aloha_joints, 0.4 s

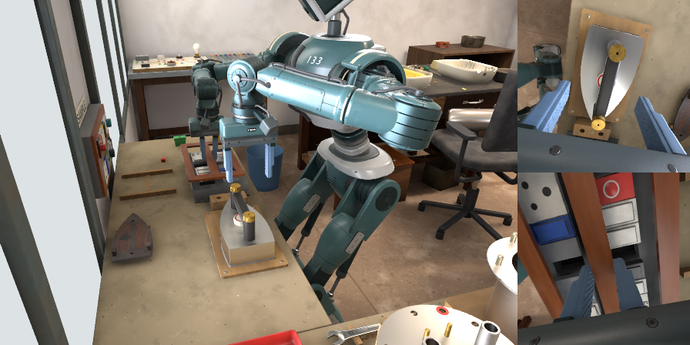R joints 76 33 -82 114 -102 95 -4, 390 -90 76, 2 -1 -100, 99 -11 2, 24. L joints 100 66 -87 114 99 -100 -48, 399 297 195, 0 0 -100, 99 -11 0, 75. Torso joints 348. Base. Camera 649 979 560, -33 -83 -45, -93 37 0
[1.745, 1.160, -1.511, 1.996, 1.724, -1.742, -0.833, 0.68, 1.335, 0.572, -1.440, 1.989, -1.772, 1.656, -0.067, 0.22, 0.348, 0.000, 0.000, 0.000]

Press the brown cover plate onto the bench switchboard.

[1.745, 1.160, -1.511, 1.996, 1.723, -1.742, -0.833, 0.68, 1.326, 0.574, -1.445, 2.021, -1.777, 1.656, -0.038, 0.14, 0.349, 0.000, 0.000, 0.000]
